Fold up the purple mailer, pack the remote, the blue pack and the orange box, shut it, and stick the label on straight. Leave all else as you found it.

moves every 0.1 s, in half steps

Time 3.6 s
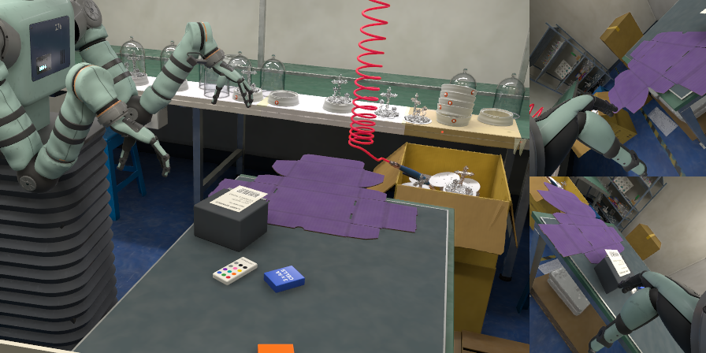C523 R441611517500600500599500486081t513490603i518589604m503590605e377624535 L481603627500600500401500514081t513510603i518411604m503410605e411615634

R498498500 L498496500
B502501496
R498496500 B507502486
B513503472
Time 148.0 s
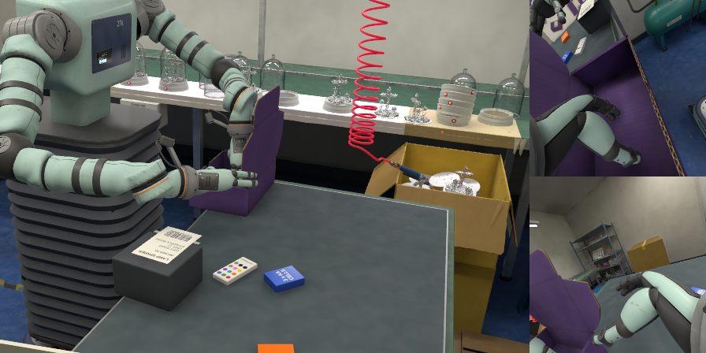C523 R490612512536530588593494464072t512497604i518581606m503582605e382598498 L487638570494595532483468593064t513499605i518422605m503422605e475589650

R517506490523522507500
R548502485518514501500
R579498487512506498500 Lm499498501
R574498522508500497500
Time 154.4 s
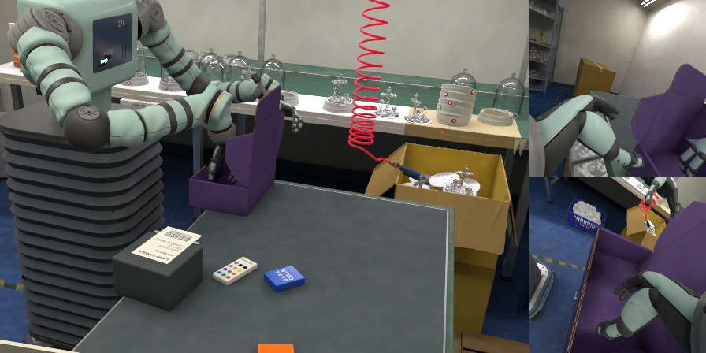C523 R480633557473595483572531562050t513508605i518571605m503570605e418585503 L515612604474537411405504530072t513503605i518418605m503418606e449612696

R498538502482488499500 L534502495478476515500
R498524502 L537502493478478513500
R498520500 L558502478479486509500
R498518500 L573500462482494504500e542492425
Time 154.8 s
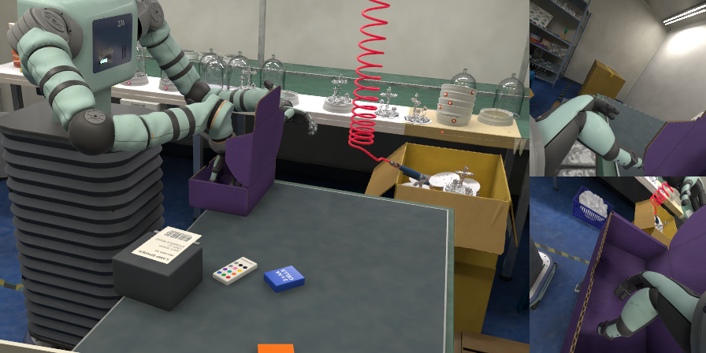C523 R480639557475594477570534563049t513508605i518570605m503570605e419588506 L527613600483519403402499517072t513503605i518418605m503418606e449615688

R498510498 L547500443482498502500
L505500433484500502500
R495508497 L472498461492504501500
Ri499504501m500502501 L453496498498508500500
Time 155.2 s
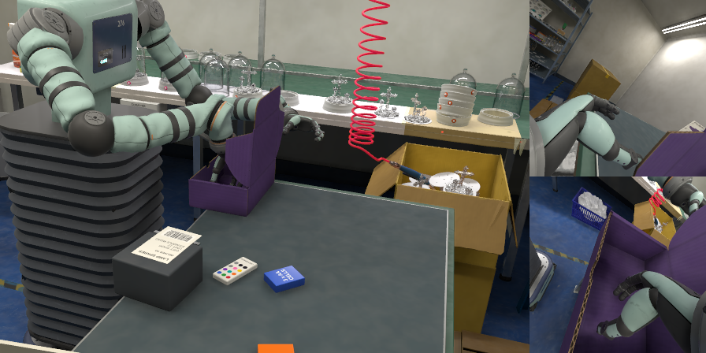C523 R480639558475594478570533564048t513508605i518568605m503569605e419588506 L527613591481510402402500519072t513502605i518418605m503418606e451616676

L447498509500510500500
L446500501500512500500
Ri499505501m501503501 L447500485500514500500t500502500
Ri499506500 L451500470500512500500t500504499
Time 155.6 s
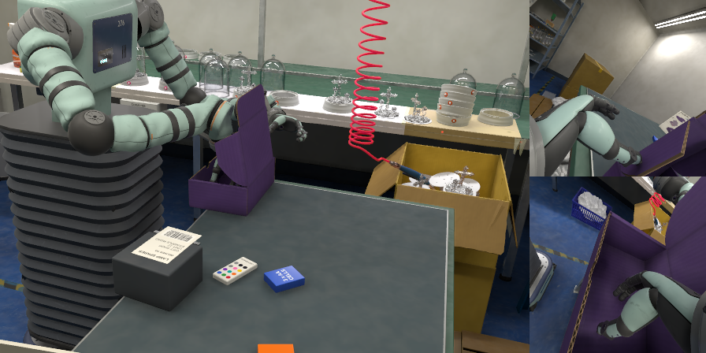C523 R480639558475594478570533564048t513508605i518567606m503569605e419588506 L516613590472510404404499528069t512500605i518418605m503418606e446618680

Ri499507500 L461494455500512500500t500505499
Ri499508500 L476490445500512500500t501502499i500502500m500502500
Rm500504501 L491488449t501497501i500503501m500501500
Ri499508500 L500490456t501487501i500509501m500505500
